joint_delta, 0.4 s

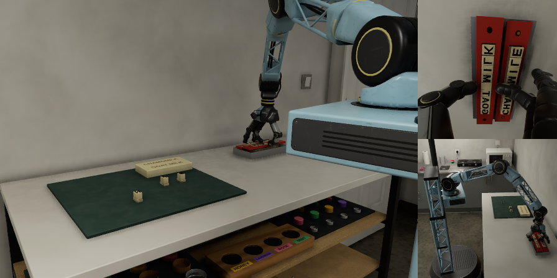R joints 32 63 -16 72 21 46 -43, 684 -540 51, 2 -1 -100, 98 -18 2, 33, tips 0 -31 158, 30 100 174, 0 26 160, -30 100 174. Torso joints 666. Base. Camera -106 765 395, 64 -74 -21, -75 -66 2

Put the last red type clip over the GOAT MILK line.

R500500500500500499500502t500499500i500500500m500501500r500500500 B500500500
